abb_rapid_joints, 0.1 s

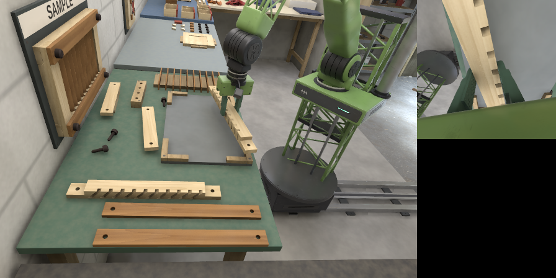R joints 5 34 119 -4 27 114, 731 -65 80, -1 -3 -100, 90 -44 0, 39. Torso joints 608. Base. Camera 1363 445 564, -58 -55 -60, -74 67 11
MoveAbsJ [4.9,34.4,118.9,-3.9,27.3,114.4], vmax, fine, tool0;
g_MoveTo 39.5;
Set_torso [607.7];
Set_base [0.0,0.0,0.0];

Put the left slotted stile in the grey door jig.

MoveAbsJ [6.6,33.9,122.5,-4.2,24.9,123.0], vmax, fine, tool0;
g_MoveTo 1.2;
